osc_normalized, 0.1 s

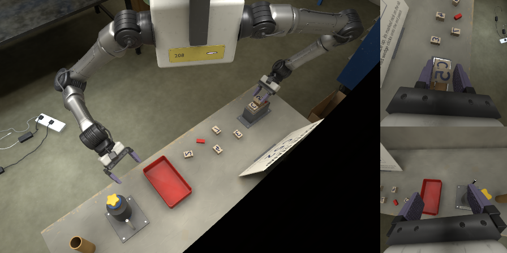R 432 -297 318, 53 56 -64, 72 -69 0, 94. L 41 336 169, 43 -63 -65, -83 -56 -1, 43. Base. Camera 844 -114 1251, -52 6 -85, 11 99 0

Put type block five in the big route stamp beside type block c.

[0.000, 0.000, 0.000, 0.000, 0.000, 0.000, -1.00, -0.003, 0.003, -0.005, 0.000, 0.000, 0.000, 0.31, 0.000, 0.000, 0.000]
